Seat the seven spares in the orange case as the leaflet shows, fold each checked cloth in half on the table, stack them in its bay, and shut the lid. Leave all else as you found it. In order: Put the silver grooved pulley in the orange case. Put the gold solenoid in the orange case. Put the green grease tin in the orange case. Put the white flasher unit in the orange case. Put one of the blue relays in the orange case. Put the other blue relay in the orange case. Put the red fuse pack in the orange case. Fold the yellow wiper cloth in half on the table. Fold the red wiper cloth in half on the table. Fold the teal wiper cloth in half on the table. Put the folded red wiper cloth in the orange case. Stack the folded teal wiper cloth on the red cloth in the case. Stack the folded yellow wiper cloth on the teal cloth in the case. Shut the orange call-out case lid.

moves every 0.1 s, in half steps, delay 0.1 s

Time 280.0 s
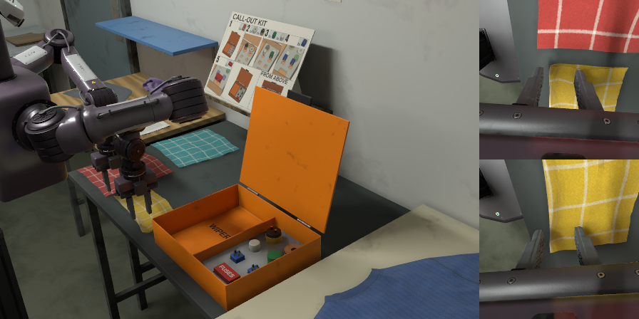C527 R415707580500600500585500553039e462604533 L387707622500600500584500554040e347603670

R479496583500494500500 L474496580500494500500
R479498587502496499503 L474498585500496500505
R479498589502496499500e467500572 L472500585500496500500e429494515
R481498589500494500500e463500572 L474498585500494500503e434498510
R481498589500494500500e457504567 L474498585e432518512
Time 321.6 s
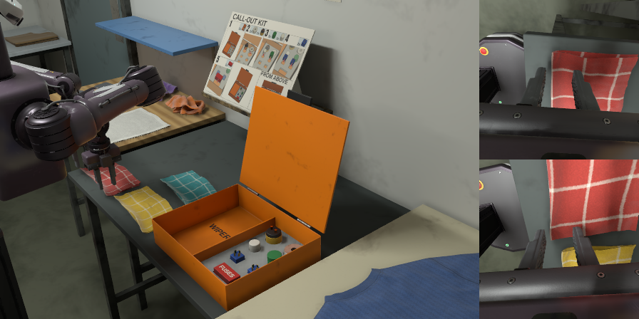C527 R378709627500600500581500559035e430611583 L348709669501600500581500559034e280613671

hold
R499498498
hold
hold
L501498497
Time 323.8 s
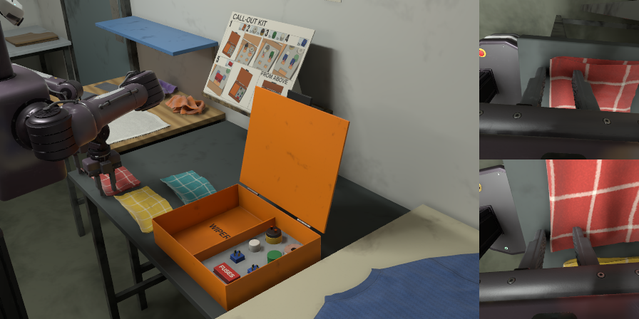C527 R378715628500600500581500559035e428614584 L348716669500600500581500559034e282614672

R499500498
L499500498
R499502496 L499502498
R501502497501500502466 L501502497500500500466
R504500501 L504502501
R508500504 L508500504
R510500505 L510500505
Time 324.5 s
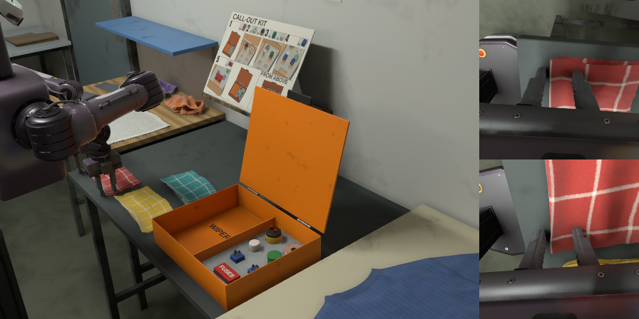C527 R378716628499600500581500559034e429615584 L349716669500600500581500559033e283614673

R509500503 L508502504
L504500501
R502500499
hold
hold
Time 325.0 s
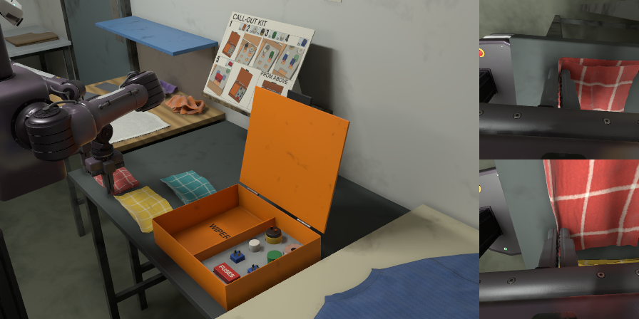C527 R380716629499600500581501559002e429615584 L350716670500600500581500559003e284614673

R507492502501502497500 L507492502
R513482506 L511482507500502500500
R516472509 L516474509
R518466511 L518466511
R521464512 L521462512
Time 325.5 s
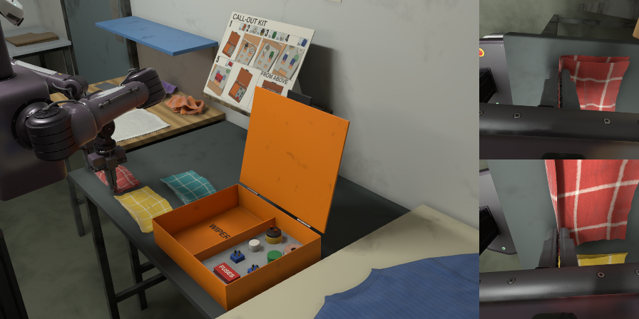C527 R383712631501600500581499559002e430613583 L353712672500600500581500558002e286613674

R521464512 L521462512
R521464512 L521464512
R521464512 L521464512
R521464512e499470496 L520464510
R520464508e494458496 L520464510
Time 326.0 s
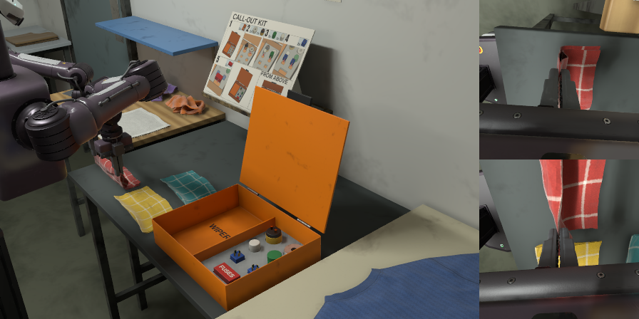C527 R389702635500600500581500559002e432607581 L359702676500600500581500558002e289610675

R518464504500502500500 L522464509501502502500
R517464501500506500500 L525464506501506502500
R515464495500508500500 L530462502502508499500e527480506
R516464490500510500500e504472488 L530464501502510499500e531470504
R513466487500514500500e500464487 L532464500500512500500e535466503
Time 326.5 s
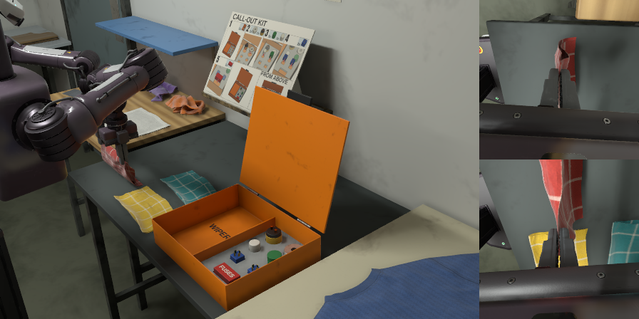C527 R394693636500600500584499555002e433598579 L366693678500600500584500555002e295606676

R511468484500516500500e504470486 L533468497500514500500e535470503
R507472477500518500500 L534474493500518500500e540472501
R503478472500520500500e509482484 L537478490500522500500e540468499
R499486466500524500500e508478485 L537484485500526500500e542474499
R496490463500528500500e510486486 L540488480500528500500e542482501
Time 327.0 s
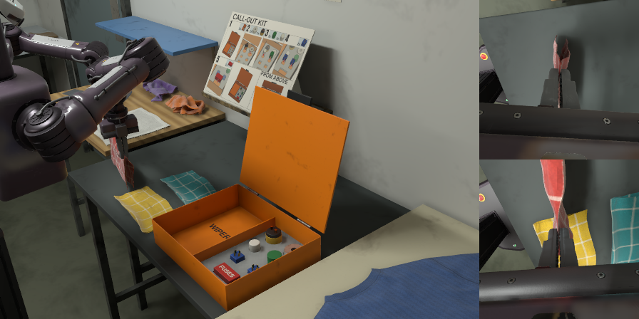C527 R396685631501600500592499540002e435591574 L376685677500600500592500540002e304597676

R494492462500530500500 L541492478500528500500e544486500
R494494462500528500500 L540494476500528500500
R494496468500522500500 L533494480500524500500
R495496479500516500500e503494495 L523494486499516498500
Re497492499 L509496491499508498500
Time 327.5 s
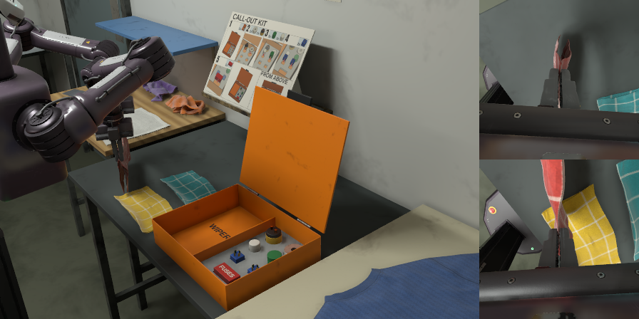C527 R394684622501600500599499517002e439589570 L386684672499600500599501516002e315593676

R497498497500502500500 L501498496
hold
hold
hold
hold
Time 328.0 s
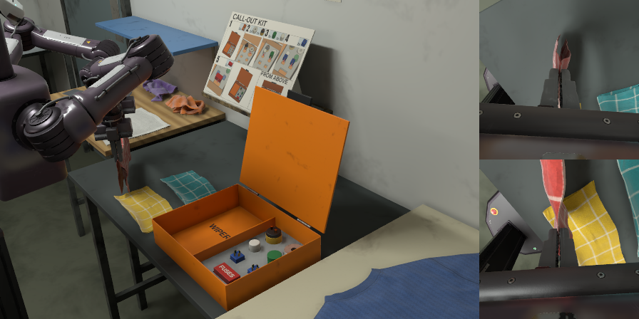C527 R394684622501600500599499514002e439588569 L386684671500600500599500514002e316593676

hold
hold
hold
R501496496 L499496498
R501486496e498486501 L499486498e506488500
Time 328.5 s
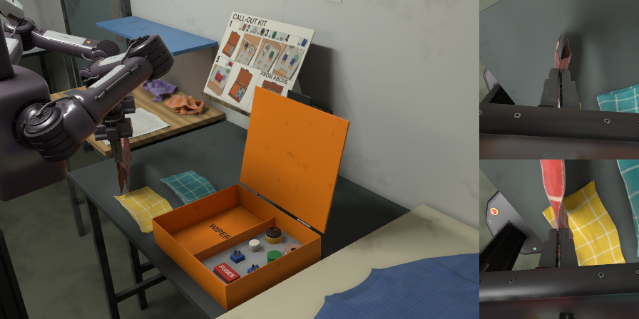C527 R394684622501600500599499514002e439588569 L386684671500600500599500514002e316593676

R499470498e499470503 L499470496e506472500
R499456496e499458503 L499456496e506458500
R499448496e498454501 L499448496e506454498
R501446496e499454498 L501446496e504456499
R501454497e500458500 L501452497e506458500
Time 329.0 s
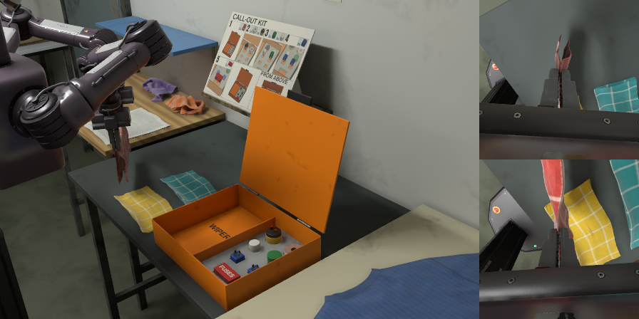C527 R394673622501600500599499514002e438579569 L386673671500600500599500514002e316584676

R499458498e499460503 L499456498e506458500
R499468498e499466504 L499466498e507462502
R499482496e499478504 L499480498e507476502
hold
hold
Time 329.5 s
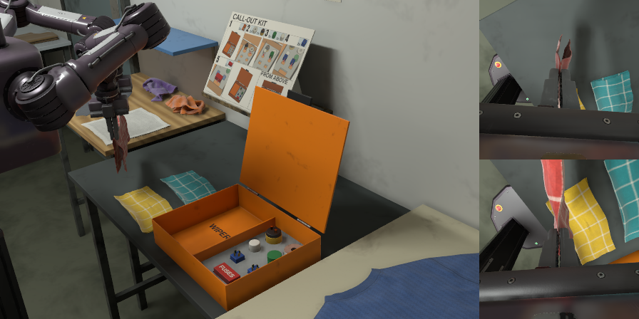C527 R394665622501600500599499514002e438569569 L386665672500600500599500514002e316574676

hold
hold
hold
L499498496
hold
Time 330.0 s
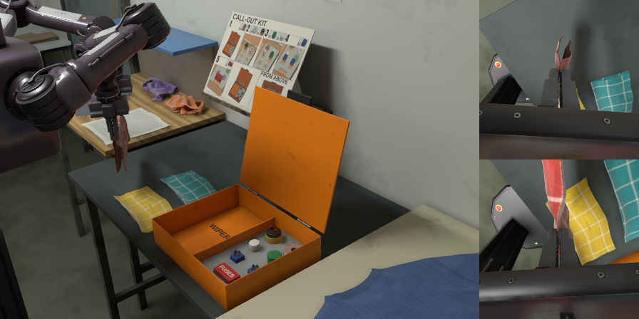C527 R394665622501600500599499514002e439569569 L386665672500600500599500514002e316574676

hold
B501498497
B502491486
B504481469
L508496491503500501500 B507472453
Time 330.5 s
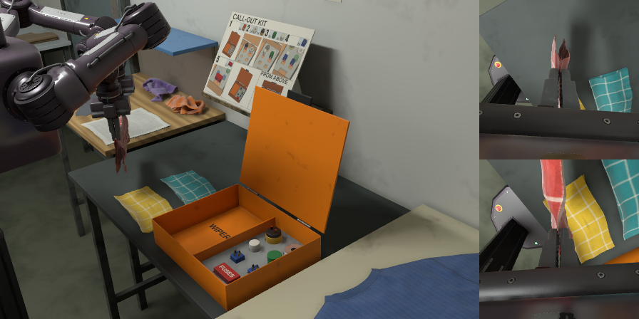C527 R397665619501600500599499512002e440569567 L391665669501600499599499512002e319574675

B508464442
B509460436
B509459434
B508461437
B507466445
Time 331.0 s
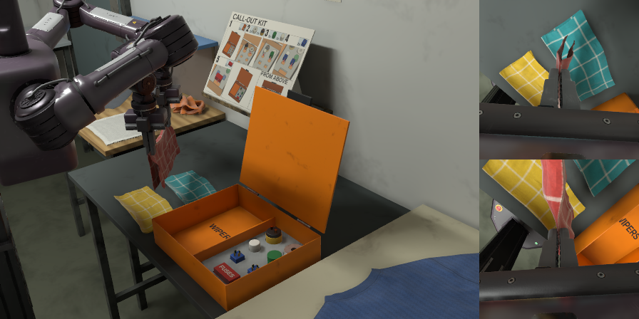C527 R429665590500600500599500488003e457569532 L435665639500600500599500489002e362574664

B506474457
R496498501 B504484472
B501493489
hold
hold
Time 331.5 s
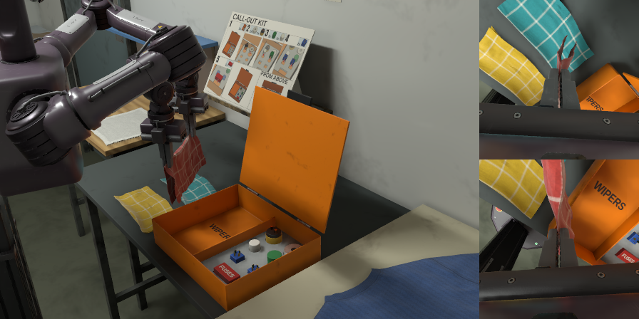C527 R441665572500600500597500477003e463569508 L452665621500600501597500477002e388574652

L496500501
hold
hold
hold
hold
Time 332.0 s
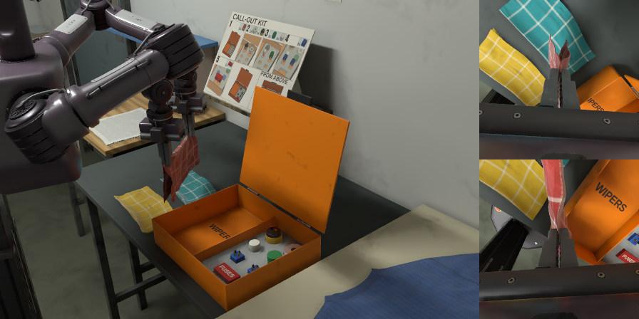C527 R440665573501600500597499477003e463569508 L451665622500600500597500478002e387574652

hold
R497498499 L497498499
hold
hold
hold
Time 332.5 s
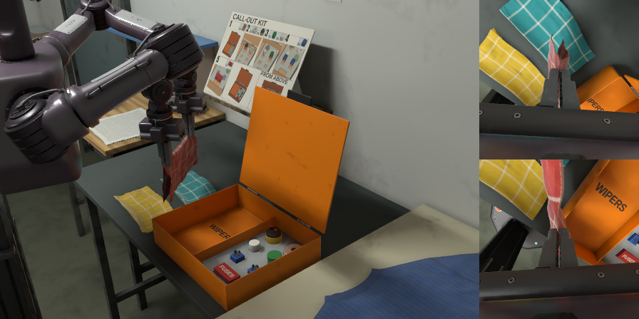C527 R440665574501600500597499478003e463569508 L451665623500600500597500478002e387574652

hold
hold
hold
hold
hold
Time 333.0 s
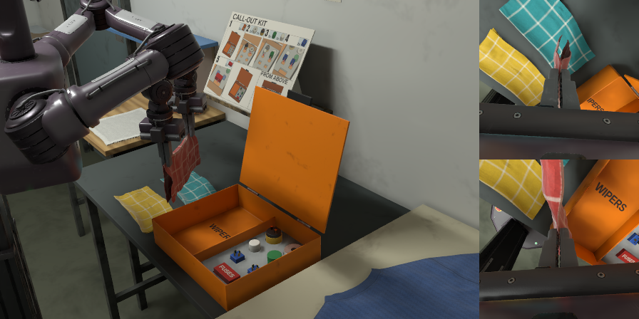C527 R440665573501600500597499478003e463569508 L451665623500600500597500478002e387574652

hold
hold
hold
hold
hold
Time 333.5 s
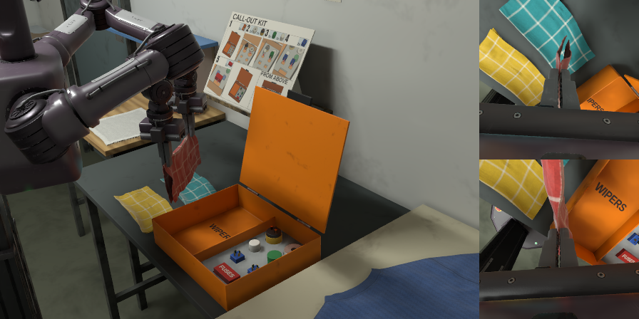C527 R440665573501600500597499478003e463569508 L451665622500600500597500478002e387574652

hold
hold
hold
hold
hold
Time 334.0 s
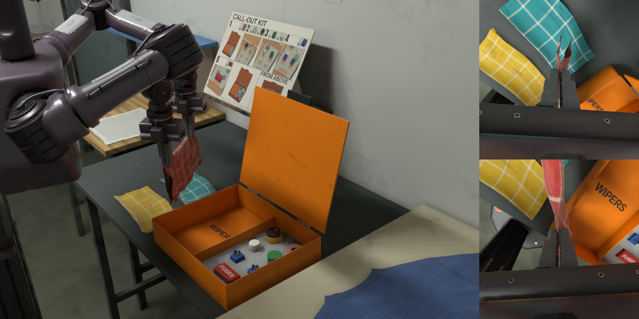C527 R440665573501600500597499478003e463569508 L451665622500600500597500478002e387574652

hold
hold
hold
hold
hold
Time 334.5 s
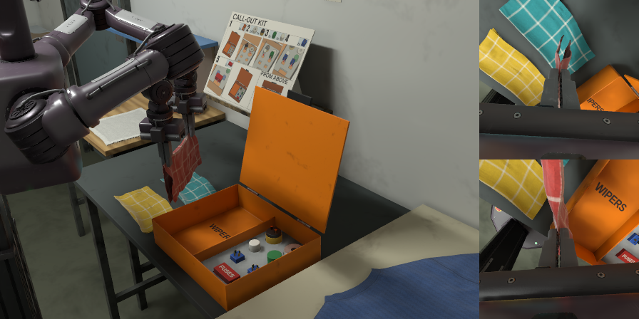C527 R440665573501600500597499478003e463569508 L451665622500600500597500478002e387574652

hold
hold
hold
L501498496
R497500491502506499500 L509498489502508499500
R494498483503514501500 L518498477502514499500
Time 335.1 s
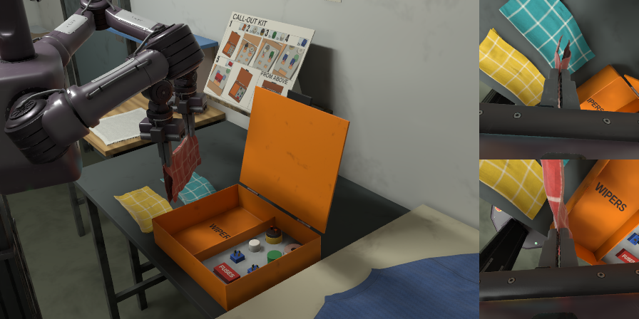C527 R440665573501600500597499478003e463569508 L451665622500600500597500478002e387574652

R492498477504522501500 L528498465502522499500
R491498473504528499500 L537498458504528499500
R489498474504532499500 L539496453504530499500
R490498476504532499500 L539496453503530497500
R490498478504530499500 L537498452503532497500
